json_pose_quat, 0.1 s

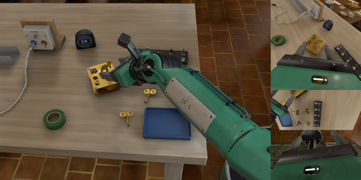R 539 -212 1158, 0 0 -100, 0 -100 0, 110. L 731 -83 968, 57 -65 -50, -74 -67 1, 66. Camera 687 506 1507, -1 -68 -74, -100 8 -5
{"right": {"position": [0.539, -0.212, 1.158], "rotation": [0.001, -1.000, 0.001, 0.001], "gripper": 0.110}, "left": {"position": [0.731, -0.083, 0.968], "rotation": [0.207, 0.793, -0.350, 0.453], "gripper": 0.066}}

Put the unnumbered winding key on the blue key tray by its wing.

{"right": {"rotation": [0.000, -1.000, 0.000, 0.001]}, "left": {"position": [0.733, -0.086, 0.967], "rotation": [0.205, 0.793, -0.349, 0.455]}}
